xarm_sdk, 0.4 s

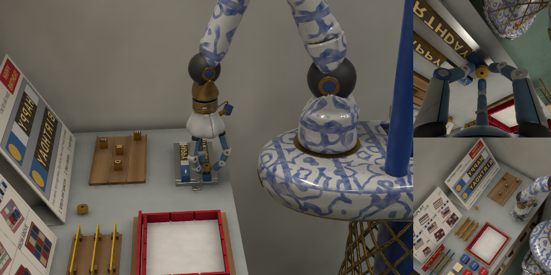R 353 -9 50, 0 -1 -100, -30 95 -1, 30, tips 0 -23 146, 20 11 147, -20 12 146. Base. Camera 454 1406 851, -6 -89 -46, -100 8 -2
arm.set_servo_cartesian([352.9, -9.3, 50.1, -179.6, -0.2, -162.7])
arm.set_gripper_position(181)
arm.move_thumb(0.0, -22.9, 146.3)
arm.move_index(20.1, 11.4, 146.6)
arm.move_middle(-20.1, 11.6, 146.2)
base.move(0.0, 0.0, 0.0)

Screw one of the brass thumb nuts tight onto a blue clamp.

arm.set_servo_cartesian([353.0, -10.3, 49.8, -179.8, -0.8, -114.9])
arm.set_gripper_position(138)
arm.move_thumb(0.0, -18.9, 146.3)
arm.move_index(16.1, 9.4, 146.6)
arm.move_middle(-16.1, 9.6, 146.2)
